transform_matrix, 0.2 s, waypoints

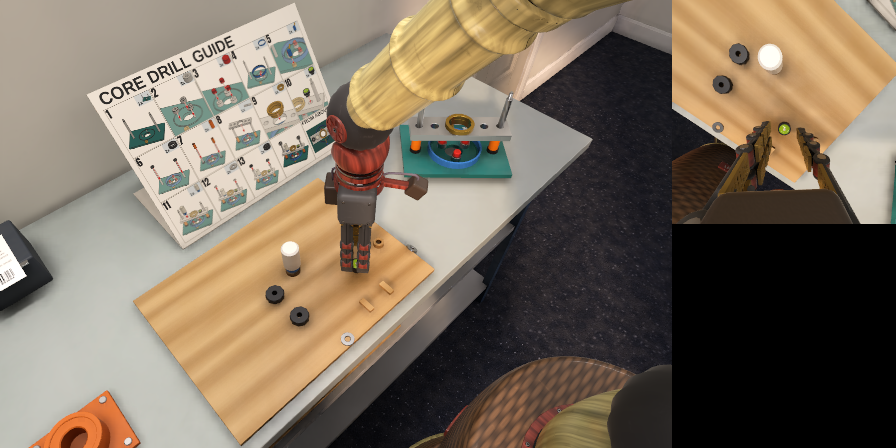R 473 -31 72, 0 -1 -100, 64 -77 0, 40. Camera 170 294 700, 46 -42 -78, -69 -72 -1
matrix: 0.766 0.643 0.001 0.473 0.642 -0.766 -0.005 -0.031 -0.003 0.005 -1.000 0.072; gripper: 0.040

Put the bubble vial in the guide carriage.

matrix: 0.767 0.642 0.000 0.474 0.642 -0.767 -0.006 -0.032 -0.003 0.005 -1.000 0.072
